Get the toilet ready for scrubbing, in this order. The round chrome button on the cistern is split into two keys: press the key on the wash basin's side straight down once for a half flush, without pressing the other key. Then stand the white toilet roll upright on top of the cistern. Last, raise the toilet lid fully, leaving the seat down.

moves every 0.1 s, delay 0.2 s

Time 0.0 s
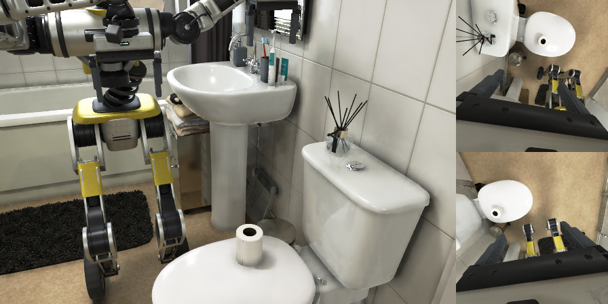C526 R450554436500600500405500468110e379510430 L531534488500600500405500468110e528492559

hold
L501500500
L503501501
L507502503499499499500
L512503505498499498500
L517505506498499498500e502509508
L521507507498499498500e502510509
L525509509498499497500
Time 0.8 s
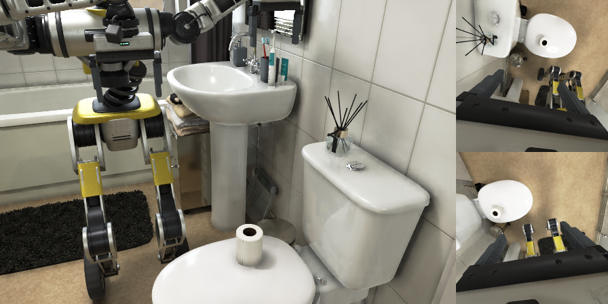C526 R450554436500600500405500468110e379510430 L535535490502600498406501467110e529496562

L528511510498499496500
L529514510498499496500
L530517510499500496500e506523508
L530520509500501495500e508528506
L529523507500502495500e508528503
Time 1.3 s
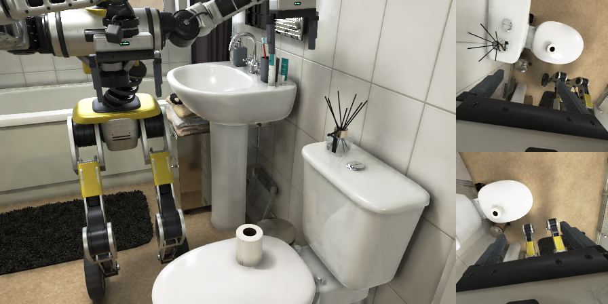C526 R450554436500600500405500468110e379510430 L549541495507600494406505465110e531505567

L527524504501504495500e507527502
L526524501502505494500e508526496
L524524497503506493500e509526492
L522523493503507492500e509524489
L520520489504509492500e509521486
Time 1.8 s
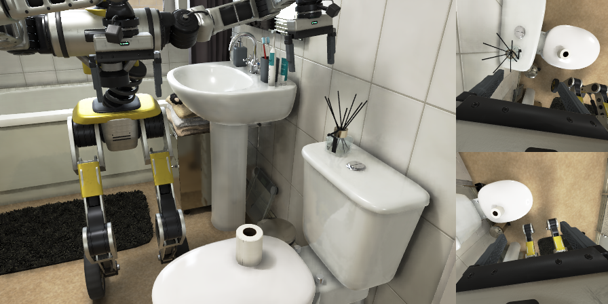C526 R450554436500600500405500468110e379511430 L563553497516599495405514471110e536519567

L519517486505510491500e509517483
L517513483506510490500e509514481
L516508482506510489500
L514503481506510488500
L514499481507510488500e505506480
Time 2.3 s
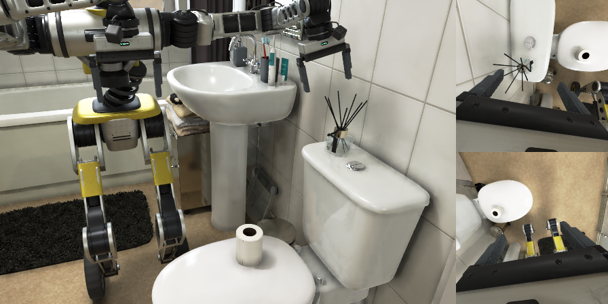C526 R450554436500600500405500468110e379511430 L574563490531595499406531490110e540528557

Re500498500 L513495481507509488500e505501480
Re500499501 L511492482506508488500e503498483
L510488483505508488500e502498485
L510487486505507489500e501497487
Re500500500 L508489488505505491500e501495489
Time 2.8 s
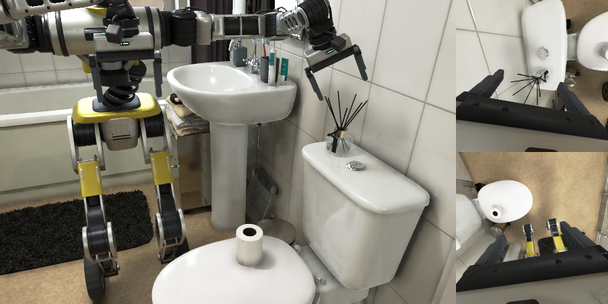C526 R450554436500600500405500468110e379510430 L580561480551586503414551510110e542529548

L506491491503504492500e501496491
L504491493502503494500e500497494
L502494495502502496500e500497496
hold
hold
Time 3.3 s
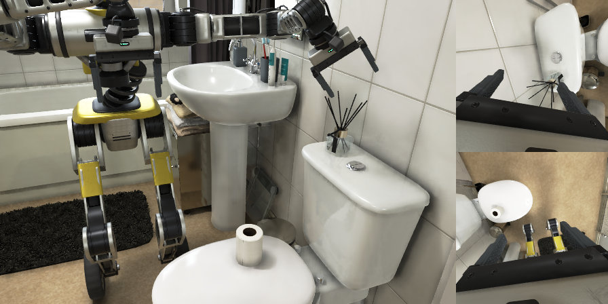C526 R450554436500600500405500468110e379510430 L584555475563577504424561520110e543527543

hold
R500502500 L500502500
R500506500e500508500 L500506500e500506501
R500513500e500515500 L500513500e500514500
R500519500e500521500 L500519500e500521500
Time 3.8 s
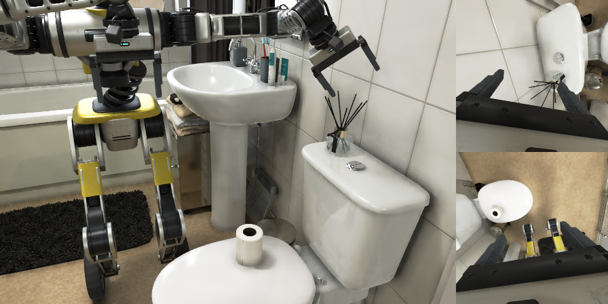C526 R450555436500600500405500468110e379511430 L584556475564577504424562521110e543528543

R500524500e500523500 L500524500e500523501
R500529500e500526499 L500528500e500525501
R500526500e500524499 L500526500e500523501
R500522500e500521500 L500523500e500521501
R500522500e500522500 L500522500e500521501
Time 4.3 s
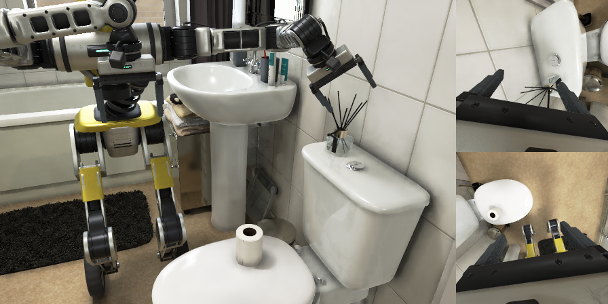C526 R450568436500600500405500468110e379524430 L584569475564577504424562521110e543540543

R500522500e500522500 L500522500e500522501
R500521500e500521500 L500521500e500522500
R500520500e500520500 L500520500e500521500
R500519500e500520500 L500519500e500520500
R500519500e500520500 L500519500e500520500
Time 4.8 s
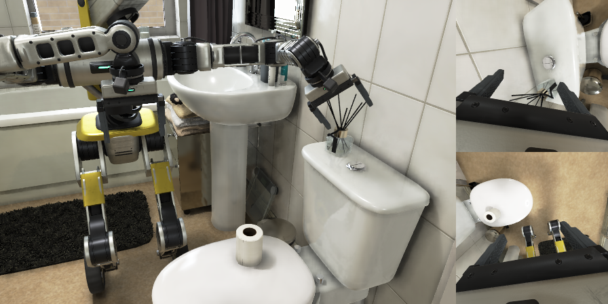C526 R450580436500600500405500468110e379535430 L584580475564577504424562521110e543551543

R500519500e500520500 L500519500e500520501
R500520500e500520500 L500520500e500520501
R500517500e500519501 L500517500e500519500
R500512500e500514501 L500511500e500516500
Re500507501 L500504500e501509500
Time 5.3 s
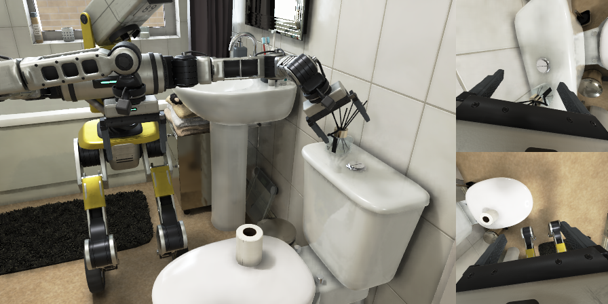C526 R450590436500600500405500468110e379546430 L584590475564577504424562521110e543562543

hold
hold
hold
hold
L502503501501498500460
L505506503502494501460
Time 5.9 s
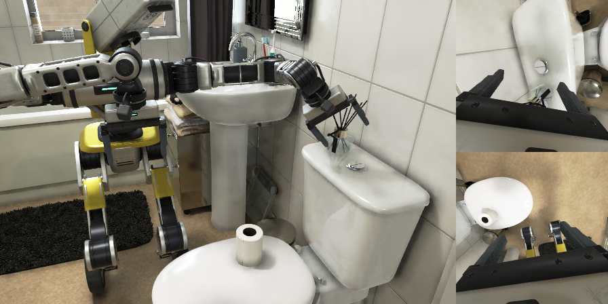C526 R450591436500600500405500468110e379547430 L584591475564577504424562521110e543564543

L508511506503490501460
L511513508503487502460
L512515509504484502460
L512515508504483502462
L512515508505484502500
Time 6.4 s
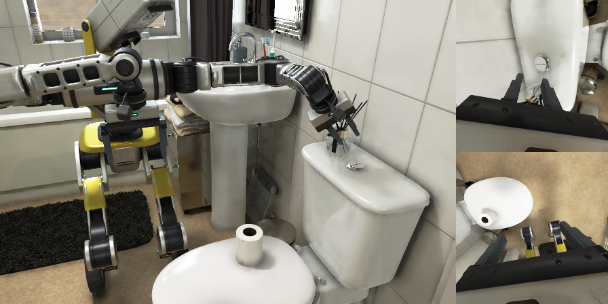C526 R450591436500600500405500468110e379547430 L589597478559578520420559509028e543564537

L512515509504484502500
L511515508504484502500
L511516508504485502500
L509518506504488501500
L506520504503491500500
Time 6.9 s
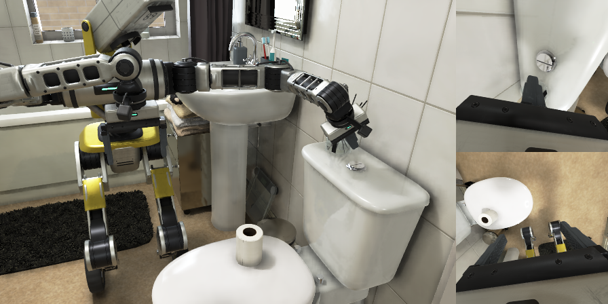C526 R450591436500600500405500468110e379547430 L595605482547578543418556489000e543566526

L503519502
L501517501500499500500
L500515500
L500513500
L500511499
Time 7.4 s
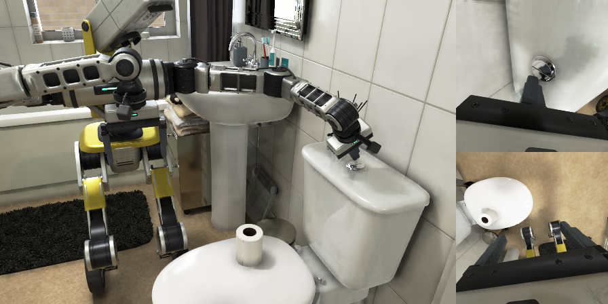C526 R450591436500600500405500468110e379547430 L596615484543576548419556484000e542569522

L500511499
L500509499
hold
hold
hold
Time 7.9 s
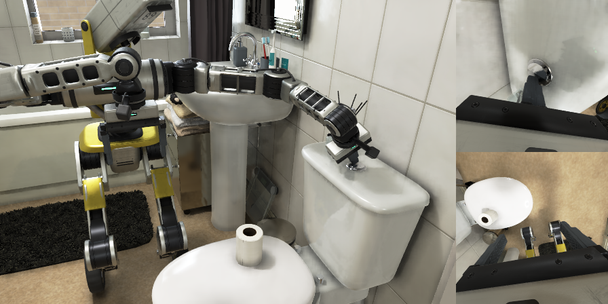C526 R450591436500600500405500468110e379547430 L596616484543576549419557483000e542570522

hold
hold
hold
hold
hold
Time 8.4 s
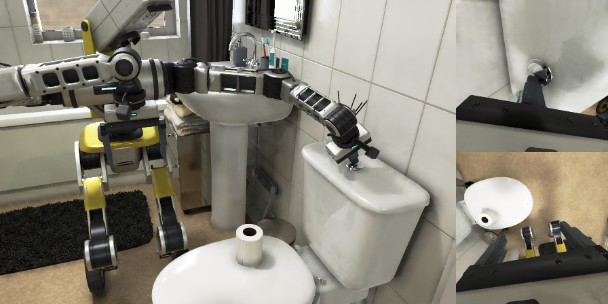C526 R450591436500600500405500468110e379547430 L596616484544576549419557483000e542570522

hold
hold
hold
hold
hold
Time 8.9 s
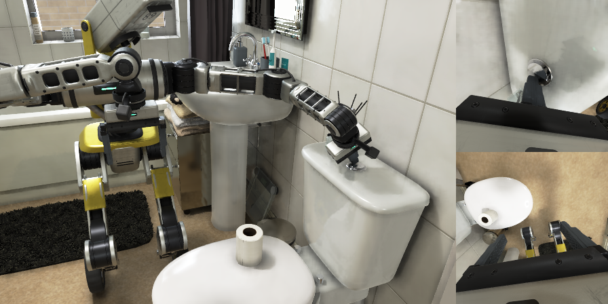C526 R450591436500600500405500468110e379547430 L596616484544576549419557483000e542570522

hold
hold
hold
hold
hold
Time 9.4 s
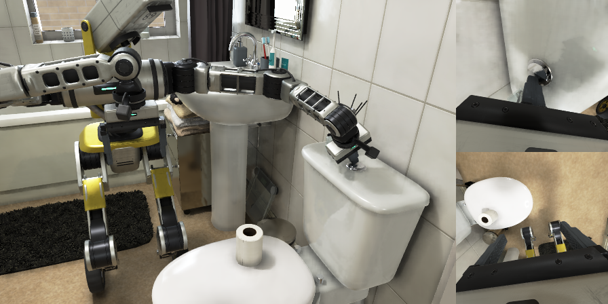C526 R450591436500600500405500468110e379547430 L596616484544576549419557483000e542570522

hold
hold
hold
hold
hold
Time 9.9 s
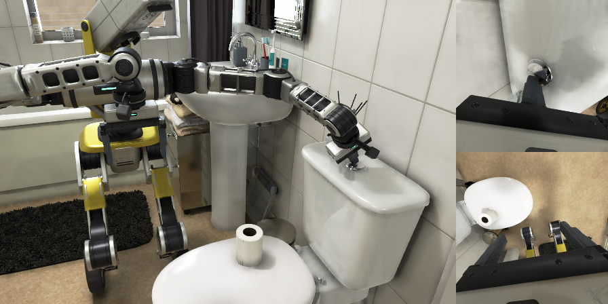C526 R450591436500600500405500468110e379547430 L596616484544576549419557483000e542570522

R497494498 L500499499
R492486497 L499488499
R486476495 L492474496497500501500e502488506
R482470494e484482503 L483467493494499501500e502486508
R480468494e482477506 L468476488489497501500e502491512
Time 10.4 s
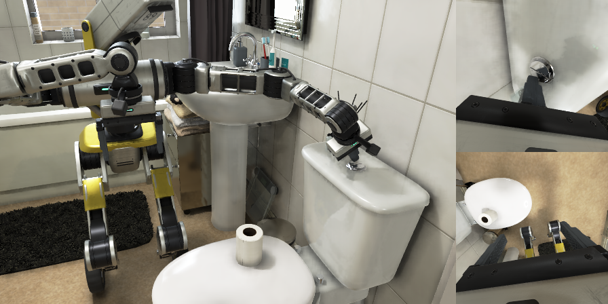C526 R447585435500600500405500468110e376545430 L595611483543577548419556483000e542567523

R482470494e483475509 L454493483485495501500e502498515
R487476495e487477509 L448504481483495500500
R491484497e492485506 L447510481482494501540
R496493499 L450519483482494501540
L452527486482494501540
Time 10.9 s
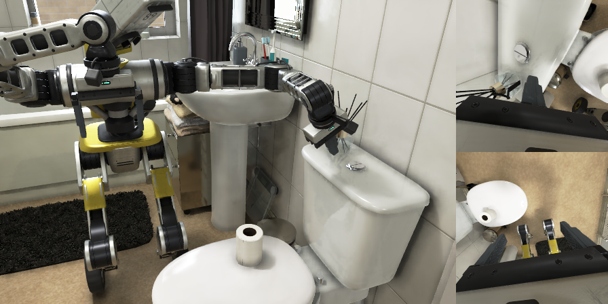C526 R438571433500600500405500468110e368534434 L572607474540587529421548463016e543566530

L455534488482494501540
L458538490482494502540
L460540491481495502530
L460540491481495501500
L459540491482495501500
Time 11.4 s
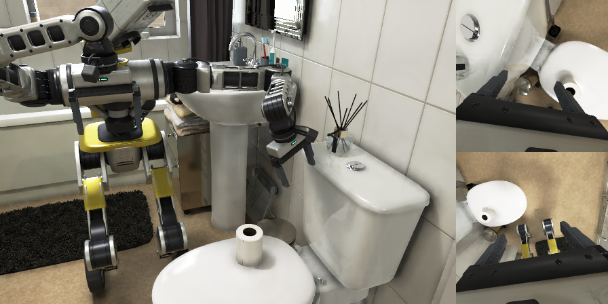C526 R438571432500600500405500468110e368533434 L549624468537593502425532442110e543570538

L460540491482495501500
L461539491482495501500
L462539492482495501500
L467539493485496501500
L475538495488497501500e497516486
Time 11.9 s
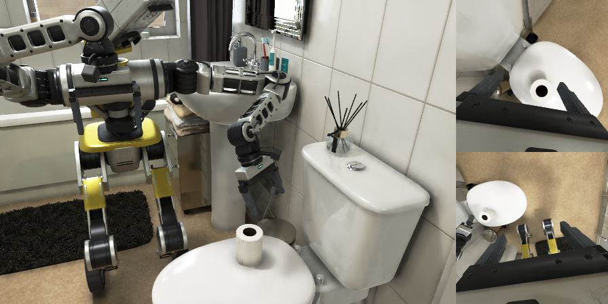C526 R438571432500600500405500468110e368533434 L528645463538589476431509428110e543577537

L486531497493498501500
L495520499
L499510500
hold
L500501500
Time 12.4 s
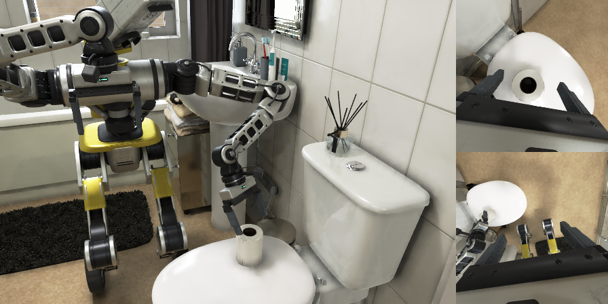C526 R438571432500600500405500468110e368533434 L521659462538587467434500425110e541583532

hold
L500501500
L500506500
L501514500
L501525500
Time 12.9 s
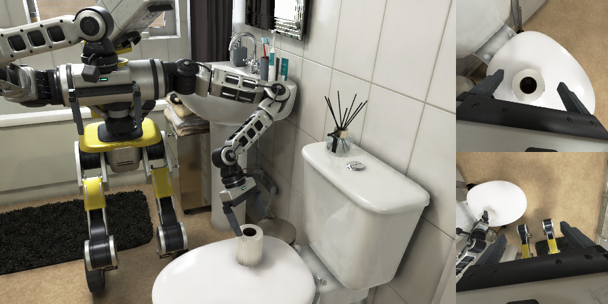C526 R438571432500600500405500468110e368533434 L521660462538587467434500425110e541583532

L501532500
L501534500
L501532500
L501524500
L501516501
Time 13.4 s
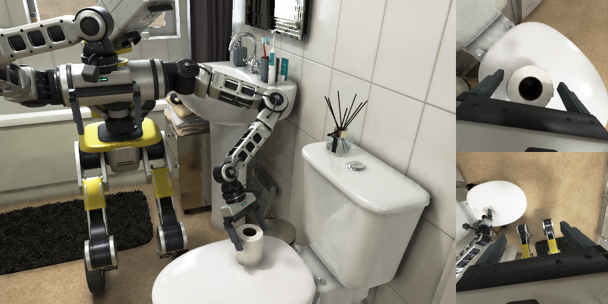C526 R438571432500600500405500468110e368533434 L522676462538587467434501425110e539590528

L500508500
hold
hold
L500499500500500500460
hold
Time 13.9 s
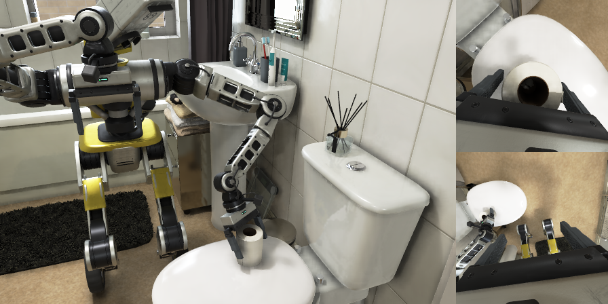C526 R438571432500600500405500468110e368533434 L522680462538587467434500425110e538592527

L500500500
hold
hold
hold
L500491500
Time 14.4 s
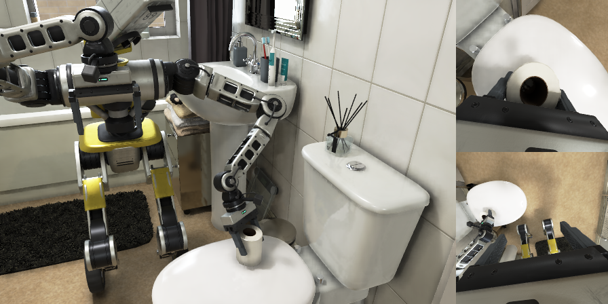C526 R438571432500600500405500468110e368533434 L522680462538587467434500425073e538592527

L500480500500500500497
L504466498e507481508
L508456497500499500500e508476511
L517452494500498500500e507475513
L523452491500497500500
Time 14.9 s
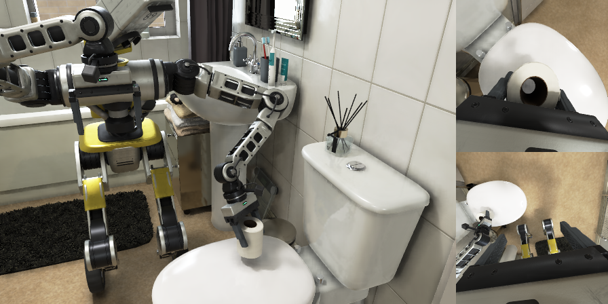C526 R438571432500600500405500468110e368533434 L524667461538587467434500425072e541585531

L528454489500496500500
L531455489500496500500
L533456489500496500500
L533456488500497500500
L532456488500497500500
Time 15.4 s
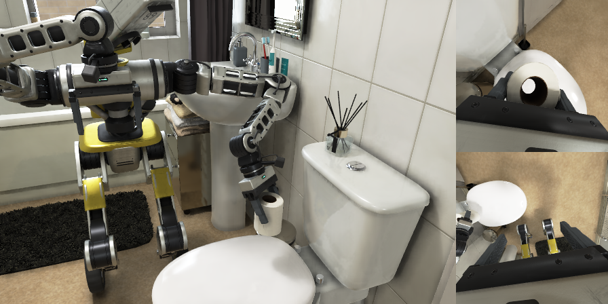C526 R438571433500600500405500468110e368533434 L538642456539587470439500421072e543575537

L532456488500496499500
L532456489500496499500
L532456489500496500500
L532456489500496500500
L532456488500496500500e501490487
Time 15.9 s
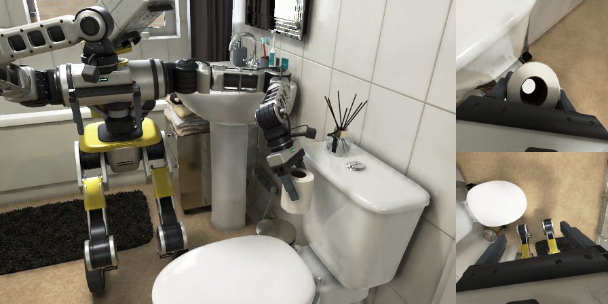C526 R438571433500600500405500468110e368533434 L556619450541587472444500417072e543571537

L535458490500496499500e501489486
L538460492500496499500e499490485
L543467497500496500500e499493486
L547474501500496500500e498493489
L551486507500497499500e499496492
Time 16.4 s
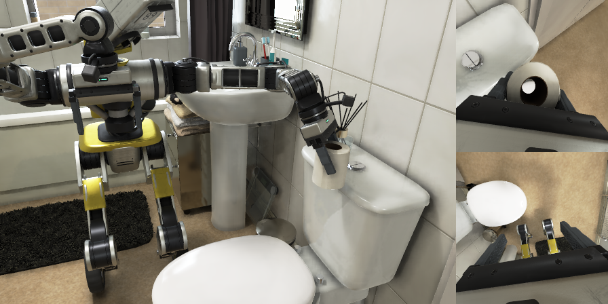C526 R438571432500600500405500468110e368533434 L575597446543587476450500413072e543566529

L552497512499497499500e500498495
L549508515499497499500e500501498
L543515514500497499500e499502497
R499500499 L527523509
L512526504
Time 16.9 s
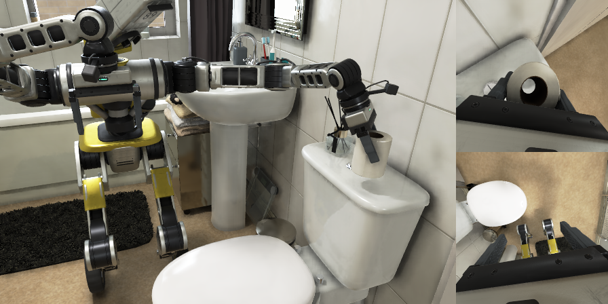C526 R438571432500600500405500468110e368533434 L601597452544587478455500411072e543565526

L503522502
L501515501
L500507500
hold
hold
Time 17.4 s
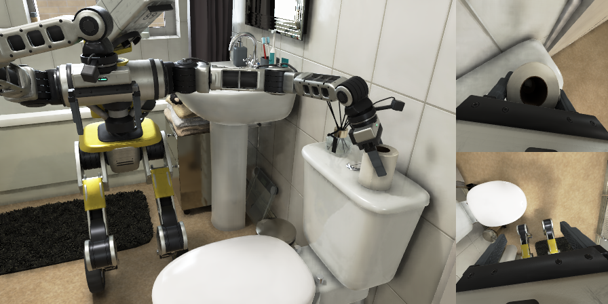C526 R438571432500600500405500468110e368533434 L604606453545586478455500410072e543568527

L500502500500500500534
hold
L500501500
hold
L496498502
